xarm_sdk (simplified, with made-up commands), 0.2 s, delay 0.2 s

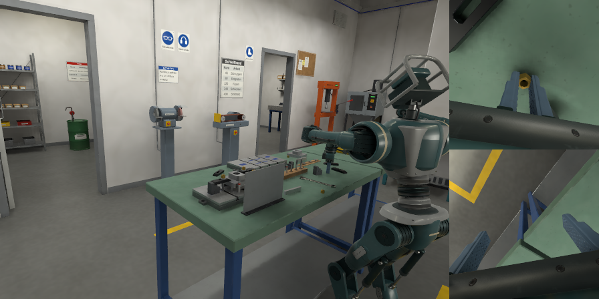R 318 -360 195, 0 0 -100, 34 94 0, 110. L 479 -12 16, 0 0 -100, -73 68 0, 16. Base. Camera -741 1173 502, 91 -35 -23, -36 -93 3
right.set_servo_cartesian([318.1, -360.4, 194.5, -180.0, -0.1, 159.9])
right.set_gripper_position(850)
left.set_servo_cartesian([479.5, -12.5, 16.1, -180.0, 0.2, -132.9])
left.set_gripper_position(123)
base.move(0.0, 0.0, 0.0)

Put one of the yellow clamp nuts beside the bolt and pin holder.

right.set_servo_cartesian([318.1, -360.4, 194.6, -180.0, -0.1, 159.9])
left.set_servo_cartesian([487.5, 9.7, 100.7, -179.9, 0.2, -132.9])
left.set_gripper_position(2)
